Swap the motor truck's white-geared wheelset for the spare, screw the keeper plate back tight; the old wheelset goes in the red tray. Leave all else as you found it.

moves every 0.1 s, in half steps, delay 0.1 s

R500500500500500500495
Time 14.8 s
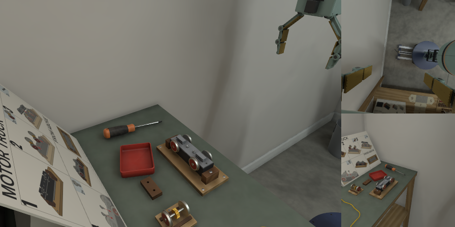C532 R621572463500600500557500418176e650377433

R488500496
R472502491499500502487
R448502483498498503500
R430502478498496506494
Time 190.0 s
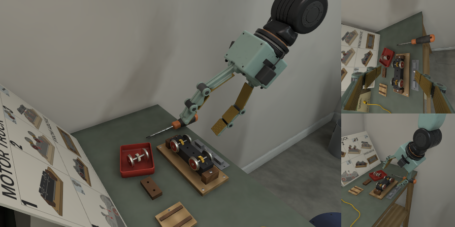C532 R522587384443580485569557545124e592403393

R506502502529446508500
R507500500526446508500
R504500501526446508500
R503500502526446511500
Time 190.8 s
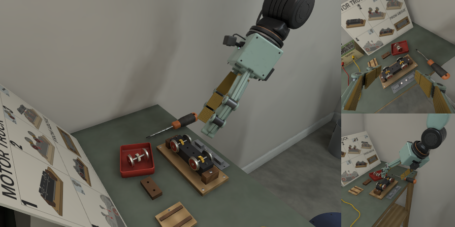C532 R525587384447581473499531595124e593403401

R506500502524446514500
R506500502524446514500
R504500501525446513500
R507518500522456510500
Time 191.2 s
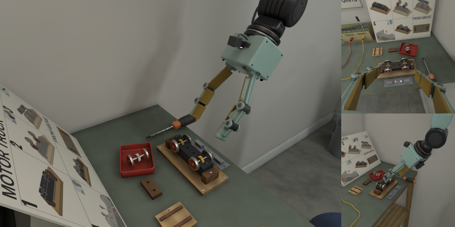C532 R526587385451581468458510590124e593403404

R514550505513474506500
R512558504503490502500
R506530502500498500500
R503504499
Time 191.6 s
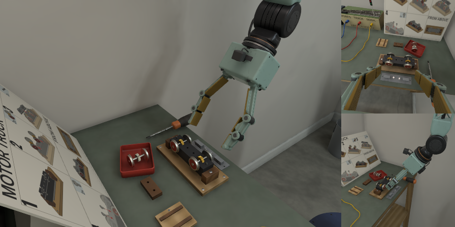C532 R528595385453582466443501582124e588409408

hold
hold
hold
hold
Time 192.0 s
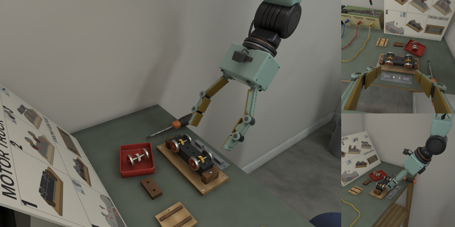C532 R528595385453582467443501582124e588410408

R501500498
hold
hold
hold
R499512502
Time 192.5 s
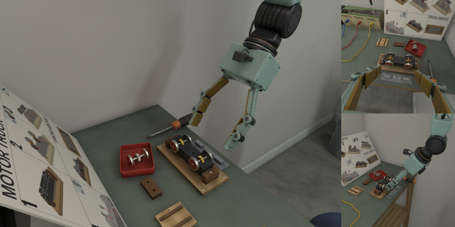C532 R528595385453582467443501582124e588410408

R499514502
R500510500498500499500
hold
hold
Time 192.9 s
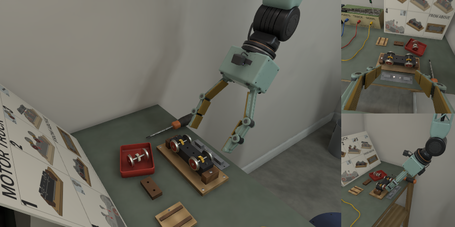C532 R528597385453582466443502582124e586412408

R500500500
hold
R500498500
Re509500497
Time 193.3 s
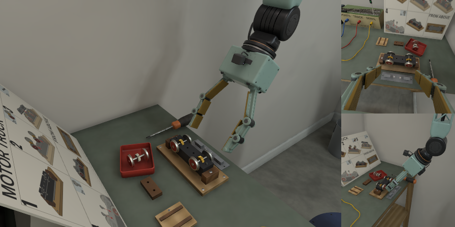C532 R528597385453582466443502582124e586411409

Re516500494
Re522502493
Re525502493
Re527504492
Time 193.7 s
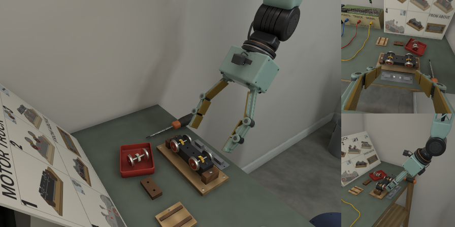C532 R528597385454582466443501582124e589412408

Re530506492
Re533506491
Re536508491
Re536508491
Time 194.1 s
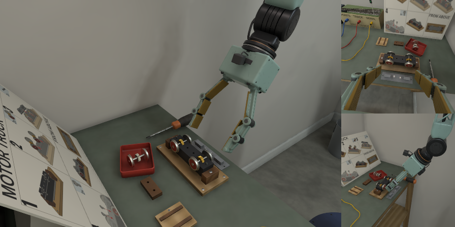C532 R528597385454582466443501582124e595413406

Re533510491
Re530508492
Re525510493
Re521508495
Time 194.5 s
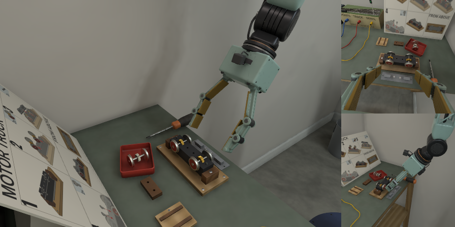C532 R528597385454582466443501582124e602415404

Re518508495
R500502500
hold
hold
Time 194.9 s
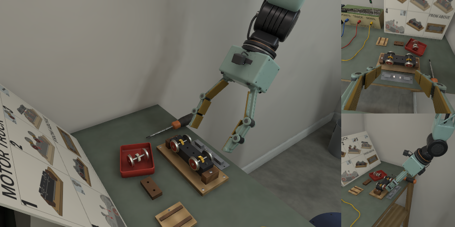C532 R528597385453582466443501582124e606417403

hold
R500518500503500499497
R500534500
R500542500502500501500
R502538501
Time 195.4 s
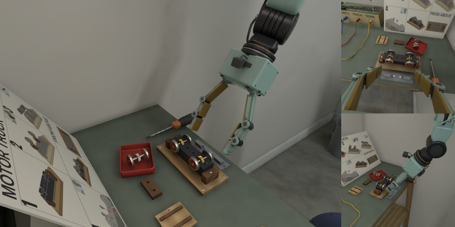C532 R528600385454582467443501582121e603419403

R502532501502502501500
R500528500
R500514500
hold
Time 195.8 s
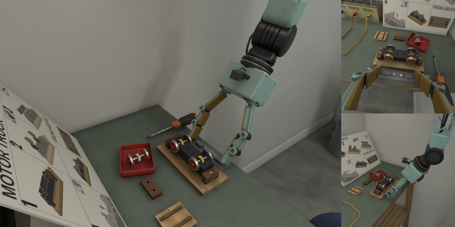C532 R528608385453582468443500582121e597424404

hold
R500500500500500500496
hold
R500500500500500500493
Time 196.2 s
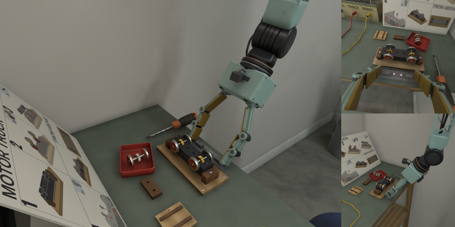C532 R528608385453582468443500582117e597424404

hold
R500500500500500500497
hold
R500500500500500500490
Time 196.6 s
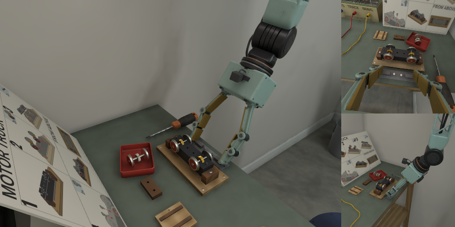C532 R528608385453582468443500582112e597424404

R500500500500500500490
R500500500500500500490
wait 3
R497500501
hold
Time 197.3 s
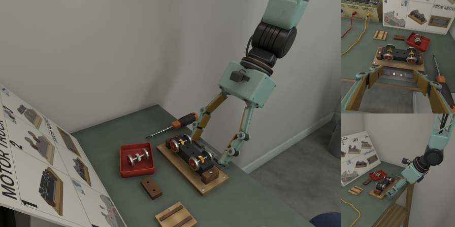C532 R528608385453582468443500582111e597424404

R496502499
R497500501
hold
hold
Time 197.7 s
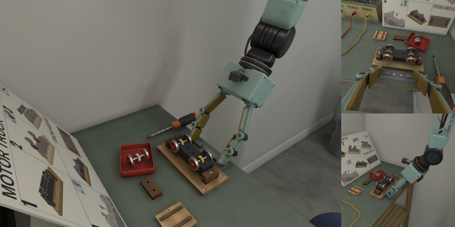C532 R528608385453582468443500582111e597424404

R501498498
R503494499
R503492499
R500492500
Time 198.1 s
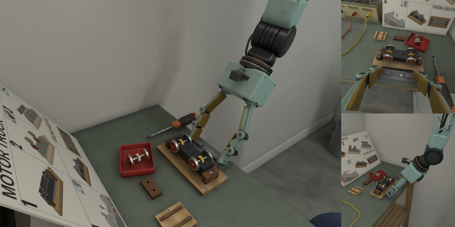C532 R528607385453582468443500582111e597424404

R498492499
hold
hold
hold
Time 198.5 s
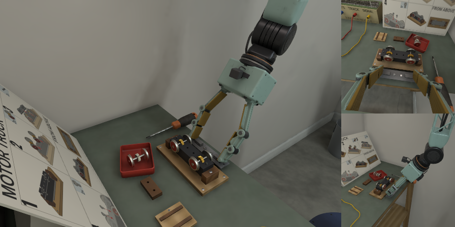C532 R528606385453582468443500582111e599423404

hold
R500486500
R500470500
R502450501
R498442499
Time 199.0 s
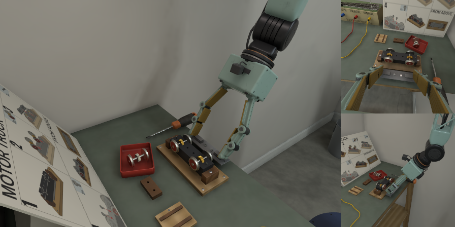C532 R528600385453582468443500582111e603419403

R490434493
R479438485
R462456471500498500500
R449476462
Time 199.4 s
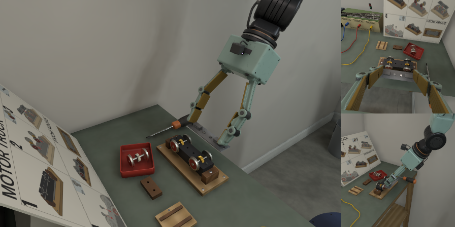C532 R525588383453582468443500582111e611412399

R446496462
R458502469
R474512482
R487520491
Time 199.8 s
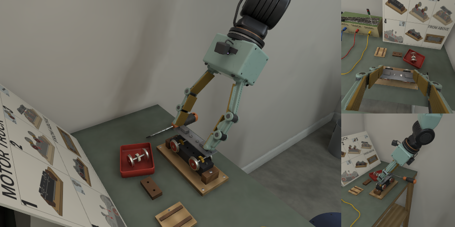C532 R515588376454583468443500582111e609413393

R495524497
R498522499
R499512502
R502504501
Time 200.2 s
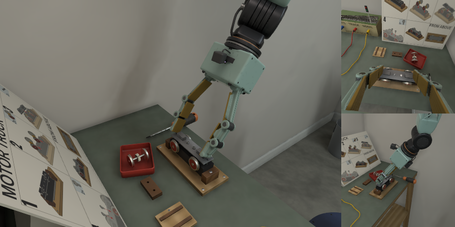C532 R514592375453582468443500582111e604416393

hold
hold
hold
hold
hold
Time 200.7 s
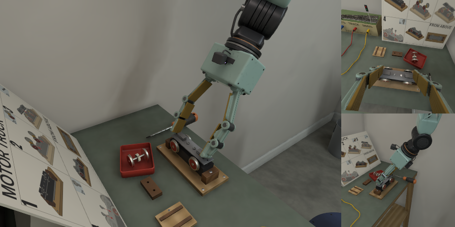C532 R514593375453582468443500582111e604417393

hold
hold
R497498501
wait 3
R500502500
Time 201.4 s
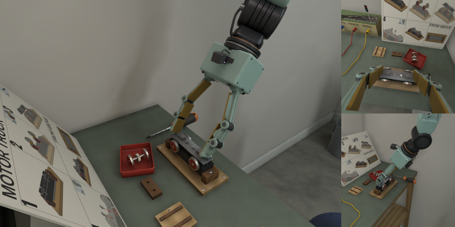C532 R514592375453582468443500582111e604417393

R500504500500498500500
R498504499
R500504500
hold
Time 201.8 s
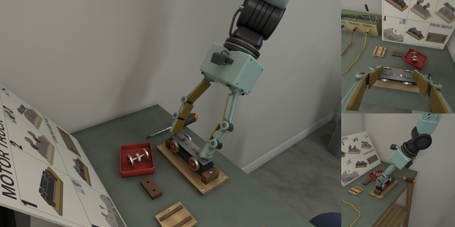C532 R514593375453582467442500581111e603417394

R500502500
R500502500
R500504500
hold
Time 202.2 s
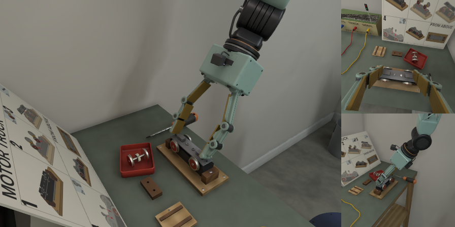C532 R514594375453582467442500581111e603417394

R500502500
R501504498
hold
R500502500
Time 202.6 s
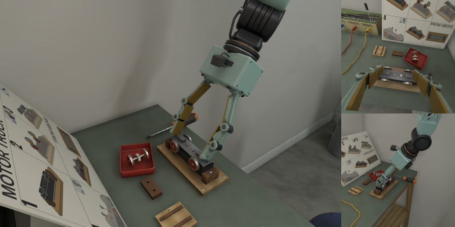C532 R514594375453582467442500582111e602418394

R500502500
R499504502
R498504499
R500504500
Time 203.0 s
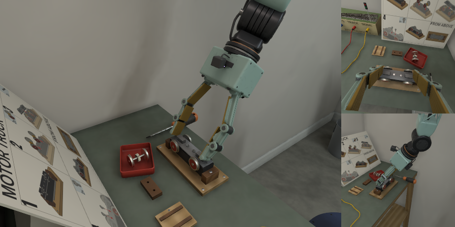C532 R514595375453582467442500582111e602418394

R498506499
R500504500
R500500500
hold
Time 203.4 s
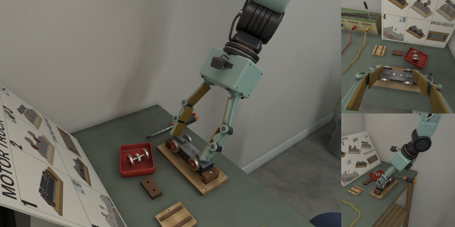C532 R514595375453582467442500582111e601419394

hold
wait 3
R498500499500500500513
hold
hold
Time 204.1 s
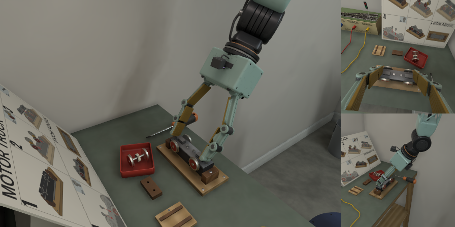C532 R514595375453582467442500582111e601419394

hold
hold
hold
R500496500
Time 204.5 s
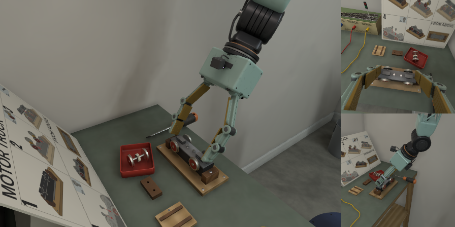C532 R514595375453582467442500582124e601419394

R500482500
R500464500
R503450502498504499500
R505448503498512496495
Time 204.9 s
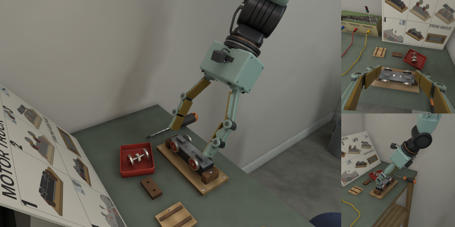C532 R514590375453582467442500582124e604416393

R513466509496530492500
R523488516493552485489
R532502524489572480500
R540504530488584479494
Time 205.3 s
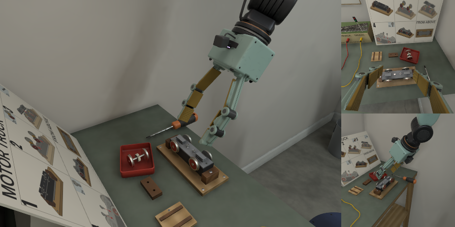C532 R517584378452584477468508594113e613410390

R543508532488588479500
R546512532489586478495
R539510527491574482500
R534510521491560484500
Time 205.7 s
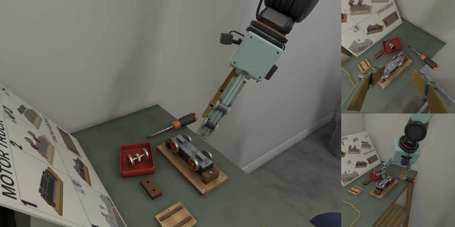C532 R526586384456590497531519593101e618406383

R529510518492552487500
R533510518491556484494
R541514521488572482500
R547516523485584480495
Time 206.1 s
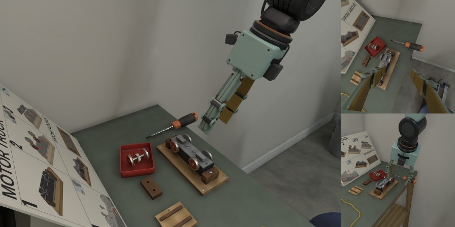C532 R533588389466594506569520569095e619405380

R547516523483588479500
R547518520482588477494
R546518515480588479500
R544518511479588478495
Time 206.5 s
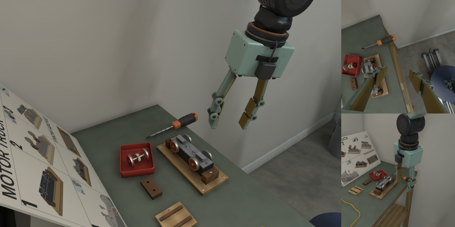C532 R543591393486599509599513510084e617406381

R540516509477586477500
R534516504477586474495
R530516502475586473500
R526514498472584473496
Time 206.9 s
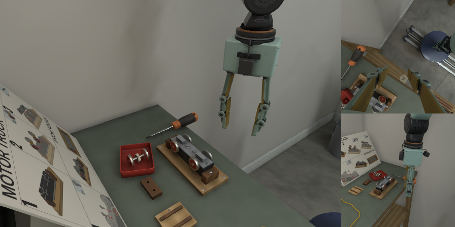C532 R552594394504600495584494446074e612410388

R521512498469584474500
R515510496469584471495
R506508495467582470500
R498506496465580470497
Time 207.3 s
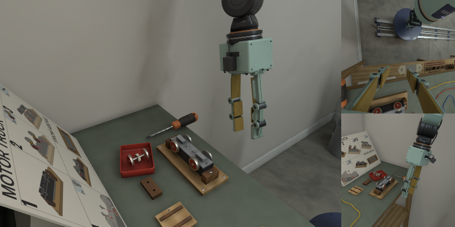C532 R556596393513594469533467412064e606416400

R493504500463580469500
R486500503458578469500
R479498505457578468500
R475496512454576468500
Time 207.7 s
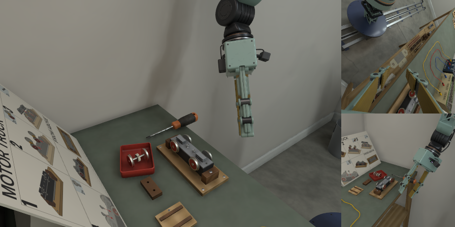C532 R553597392506579440472443423061e601425418

R469496517451576469500
R460496526450574467500
R453494536447572468500
R451494546446572470500
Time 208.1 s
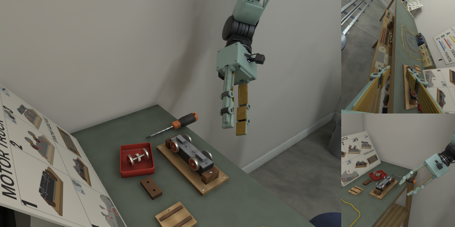C532 R546595396484556419426439472061e598437438

R448498557445572471500
R446500564441570473500
R441502578439568475500
R441506588440568478500
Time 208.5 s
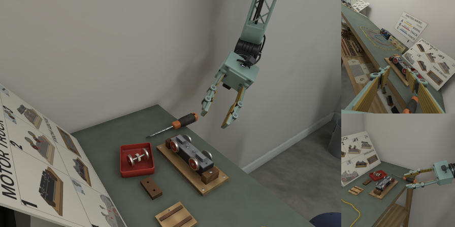C532 R534594408451529418415460536061e597452458

R445510596442564482500
R453520589449556486500
R465532568461542493500
R475546539478526497500
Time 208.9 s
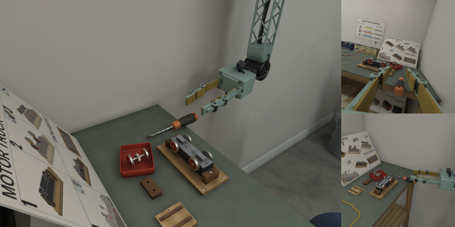C532 R522597428422508438438496578061e595473474

R487560515491514499500
R493564500
R496554495
R498536496
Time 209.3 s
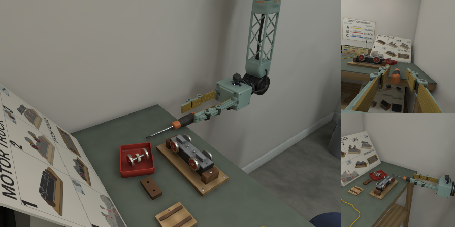C532 R520608430419506442442500581061e591484477

hold
hold
hold
hold
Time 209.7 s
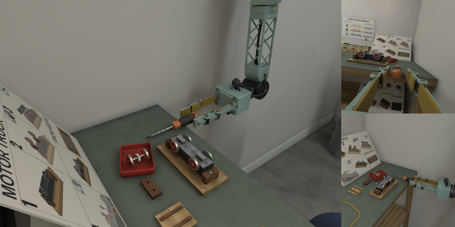C532 R520611429418506443443500582061e589489478

hold
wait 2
R493502493500502500496
R489502485499502502493
R486502481499504502500
